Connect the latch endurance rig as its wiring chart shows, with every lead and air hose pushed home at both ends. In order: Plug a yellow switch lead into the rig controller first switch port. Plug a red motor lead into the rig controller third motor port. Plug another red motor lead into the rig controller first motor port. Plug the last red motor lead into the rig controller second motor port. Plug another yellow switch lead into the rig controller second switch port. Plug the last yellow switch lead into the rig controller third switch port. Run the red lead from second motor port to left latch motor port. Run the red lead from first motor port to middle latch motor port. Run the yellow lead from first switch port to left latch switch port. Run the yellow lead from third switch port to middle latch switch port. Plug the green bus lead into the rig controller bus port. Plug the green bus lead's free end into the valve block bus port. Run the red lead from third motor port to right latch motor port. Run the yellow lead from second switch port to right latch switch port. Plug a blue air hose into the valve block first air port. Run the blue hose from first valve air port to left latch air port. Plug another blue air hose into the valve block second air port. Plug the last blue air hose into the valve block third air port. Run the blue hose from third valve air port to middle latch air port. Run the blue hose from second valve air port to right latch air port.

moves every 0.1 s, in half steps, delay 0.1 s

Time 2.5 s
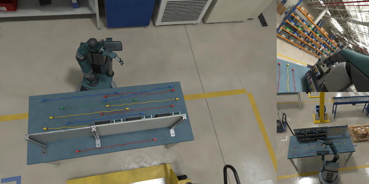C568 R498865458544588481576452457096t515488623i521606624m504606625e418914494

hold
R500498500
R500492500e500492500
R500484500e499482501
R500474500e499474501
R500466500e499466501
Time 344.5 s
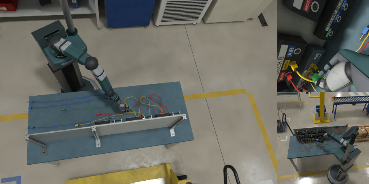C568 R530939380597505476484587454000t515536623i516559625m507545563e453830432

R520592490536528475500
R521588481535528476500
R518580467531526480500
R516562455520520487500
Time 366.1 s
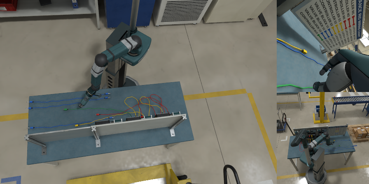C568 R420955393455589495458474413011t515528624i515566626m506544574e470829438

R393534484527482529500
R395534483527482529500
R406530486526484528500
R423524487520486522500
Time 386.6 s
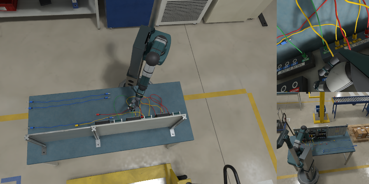C568 R530921377429514431548581466009t515530624i515564626m506543575e560801432

hold
hold
R500500500500500500500
hold
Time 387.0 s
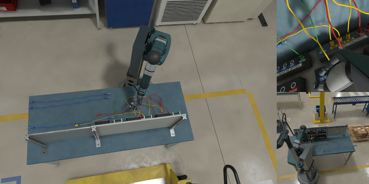C568 R533920379428515432550579464009t515530624i516564626m506543575e561799433

B498500502
B491500507
R499500499 B481500514
B470499522
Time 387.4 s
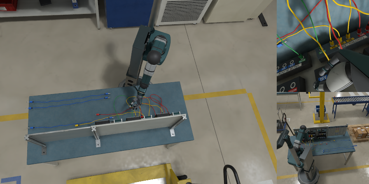C568 R532920379429515431551579465009t515530624i516564626m506543575e560799433

R496500501 B461499530
R499500501 B453498536
B446498541
B439497546
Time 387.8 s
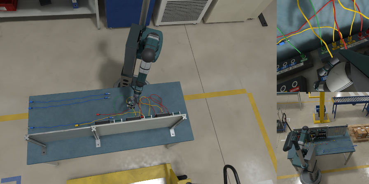C568 R527920381436515425554579470009t515530624i516564626m506543575e551799436

R497500500 B434497548
B431497551
B430497552
B430496553
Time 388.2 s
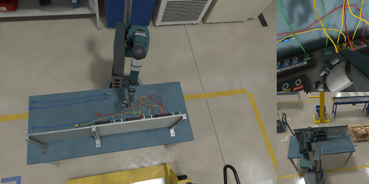C568 R518920382447515416558579478009t515530624i516564626m506543575e534799440

B432497551
B434497547
B439497544
B446498541
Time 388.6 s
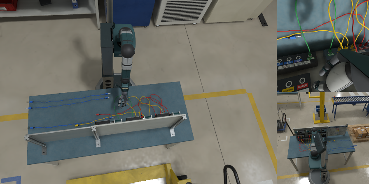C568 R508920382460515410560579487009t515530624i516564626m506543575e516799442

B453498534
B462499528
B471499522
B481499514
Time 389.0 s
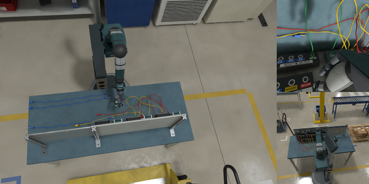C568 R502920381469515406561579493009t515530624i516564626m506543575e503799442

R503500500 B491499506
B499499497
B506499487
B512499476
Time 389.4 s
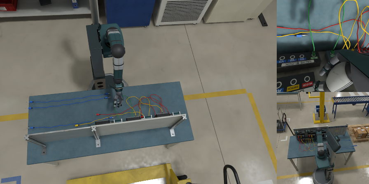C568 R501920381470515406561579493009t515530624i516564626m506543575e500799441

R499500501 B516499465
R500500500 B520499455
B524498445
R499500499 B528498438
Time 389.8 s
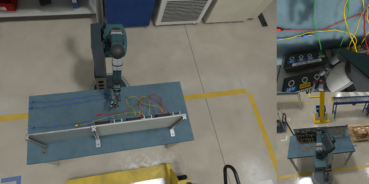C568 R492920379459515410560579486009t515530624i516564626m506543575e499799440

B531498432
R500500500 B533498427
B533497422
B534497421
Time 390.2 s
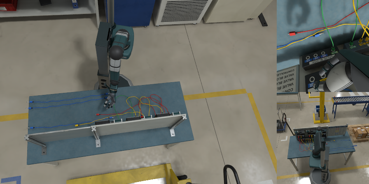C568 R478920380441515421556579474009t515530624i516564626m506543575e497799437

B534497423
B533497425
B531497428
B528498435
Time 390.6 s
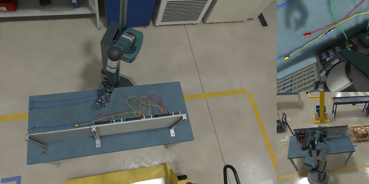C568 R462920384424515437548579461009t515530624i516564626m506543575e494799435

B525498443
B521498450
R500500500 B517499460
B512499471
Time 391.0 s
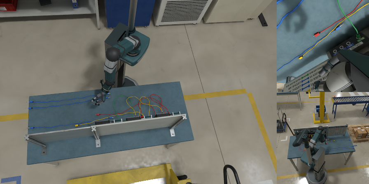C568 R452920388415515450541579454009t515530624i516564626m506543575e492799434

B507499481
hold
R500500500
hold
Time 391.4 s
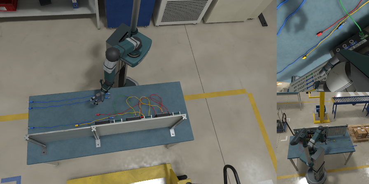C568 R450920390413515454539579452009t515530624i516564626m506543575e491799434

hold
R507524493491510487500 B500500500
R512548486481520474500
R516560482477524469500
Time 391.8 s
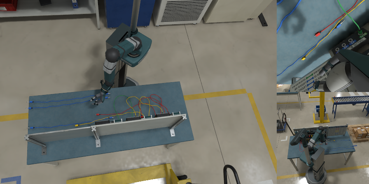C568 R451923389412519457542574447009t515530624i516564626m506543575e491800433

R516560479476524468500
R518560481476524468500
R518558484476524468500
R518558484477524466500
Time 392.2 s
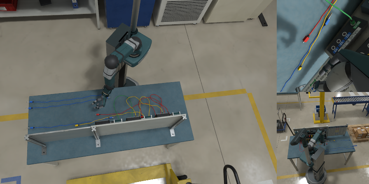C568 R453937386411533469545552428009t515530624i516564626m506543575e490811426

R518558481477524466500
R518558481477524466500
R516558482477526466500
R515558484477526466500
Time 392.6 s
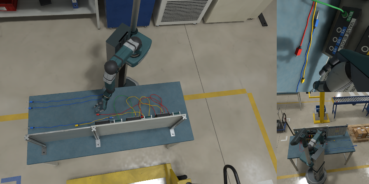C568 R457950383416550478540528413009t515530624i516564626m506543575e489823422

R515556484477524466500
R516556482479524468500
R515550486480522469500
R509530492488514481500
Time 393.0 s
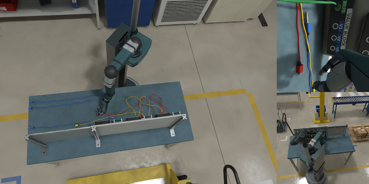C568 R460963379427566483527505404009t515530624i516564626m506543575e489834419

R506512497
hold
hold
Rt500506500i500494500
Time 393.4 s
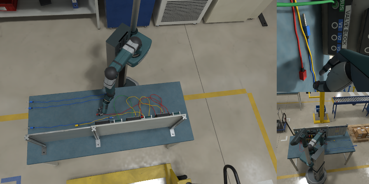C568 R461966379430569483523500403009t515530624i516564626m506543575e490838418

hold
Ri500493500
Rt500503499i501496499
Rt501511497i502488496m500500498
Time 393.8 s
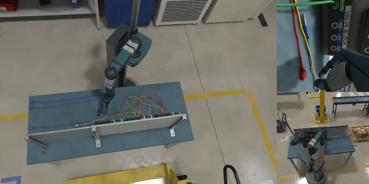C568 R461965379430569483523500403000t516535625i516558626m506543575e490838418

Rt500503499i501495499m500500499
Rt500509497i501491497m500500497
Rt500509497i501491497m500500497
R500502500t500498501i500502501m500500501
R499516499496502498500i499505501
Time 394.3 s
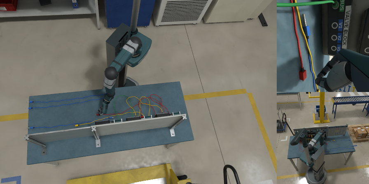C568 R461965379430569483524500403000t516541623i517551624m506543572e490838418

R499532499493504498500t500498501
R500538500
R501534499497502500500t500493500i499507500
R501520499t500491500i499509500
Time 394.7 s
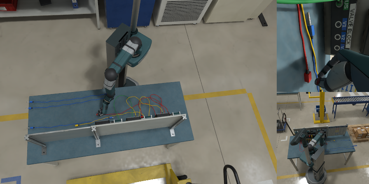C568 R460971379430569482522497402000t515538624i516556625m506543574e489844418

hold
R500500500500500500500
hold
R500508500
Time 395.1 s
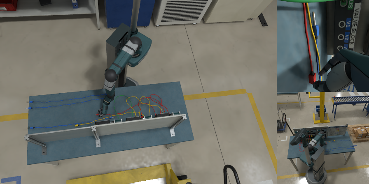C568 R460973379430569482522496402009t515530624i515564625m506543574e489847418

R500516500
R500520500
R500518500
R501512501
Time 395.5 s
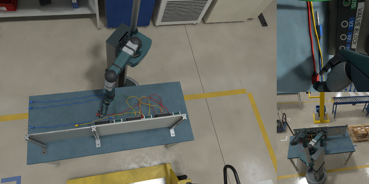C568 R460976378430569482521496402009t515529624i515564625m506543574e489850418

hold
hold
Rt500504500i500496500
hold
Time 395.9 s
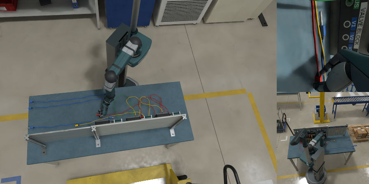C568 R460978379430569482521496402009t515529624i515564625m506543574e489851418

Rt500504500
Rt500504500i500496500
Rt500504500
Rt501504499i501496499
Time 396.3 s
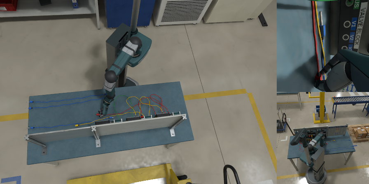C568 R460978379430569482521496402003t515533624i515560626m506543574e489851418

Rt502514495i503486495m500500498
Rt503523490i504477489m500500497
Rt503526489i504475488m500500497
Rt503526489i502474488m500500497
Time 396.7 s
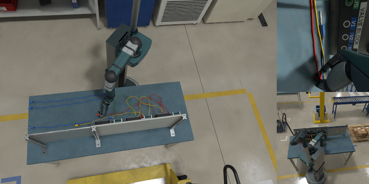C568 R460977378430569481521495402000t514536623i521558625m506543572e489851418

R503502503t506525489m500500497
R500482500t509525489m500500497
R499460499i504476488m500500497
R499446499
